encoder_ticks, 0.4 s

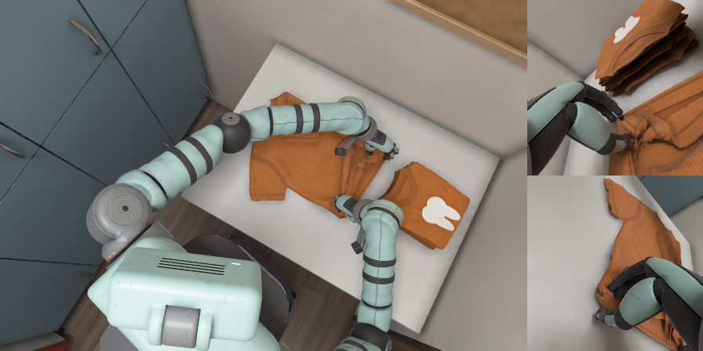R joints 36 21 -25 104 87 -117 -1, 445 -85 20, 5 -20 -98, 9 98 -20, 26, tips 13 20 104, 18 59 105, 4 58 105. L joints 74 16 -59 45 103 -50 -23, 626 -45 26, 4 -13 -99, -45 88 -13, 29, tips 12 -19 104, 18 -60 105, 4 -60 105. Torso joints 233. Base. Camera 174 -37 1146, 17 16 -97, 68 -74 0
2457,2282,1769,3228,3042,719,2040,26,13,20,104,18,59,105,4,58,105,2886,2235,1377,2560,3222,1478,1791,29,12,-19,104,18,-60,105,4,-60,105,233,0,0,2048

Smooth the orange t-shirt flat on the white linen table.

2457,2284,1771,3228,3044,719,2039,26,13,20,104,18,59,105,3,59,105,2889,2231,1376,2559,3219,1479,1797,14,13,-29,102,18,-54,104,4,-57,104,233,0,0,2048
